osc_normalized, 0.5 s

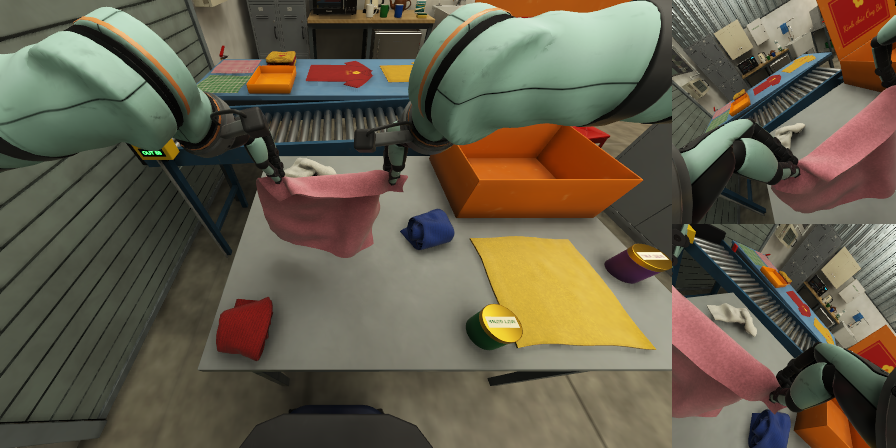R 511 -89 241, 5 0 -100, 100 0 5, 0, tips 11 30 104, 18 42 105, 4 44 107. L 506 96 248, 5 -28 -96, -100 0 -5, 0, tips 13 -31 105, 18 -41 105, 4 -42 106. Base. Head 0 36. Camera 212 1 474, 64 0 -77, 0 -100 0

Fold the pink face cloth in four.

[-0.060, 0.022, 0.141, 0.000, 0.000, 0.000, 1.00, 0.000, 0.000, 0.000, 0.000, 0.000, 0.000, 0.000, 0.000, 0.000, -0.035, 0.042, 0.150, 0.039, 0.000, 0.002, 1.00, 0.000, 0.000, 0.000, 0.000, 0.000, 0.000, 0.000, 0.000, 0.000, 0.000, 0.000, 0.000, 0.000, 0.000]
